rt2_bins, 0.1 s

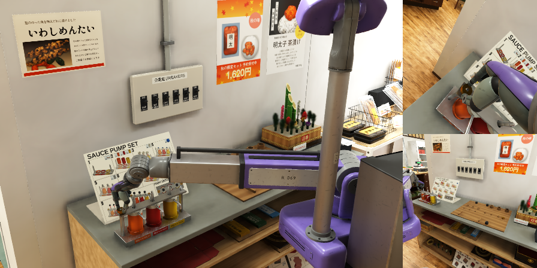R 435 690 141, 0 0 -100, 91 42 0, 5, tips 16 29 121, 15 65 123, 7 33 70, -8 29 64, -17 31 56. Base. Camera -859 899 925, 86 -35 -36, -38 -92 0

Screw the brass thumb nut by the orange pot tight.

0 128 128 128 128 128 121 255 128 128 128 128 128 128 128 128 128 128 128 128 128 128 128 128 128 128
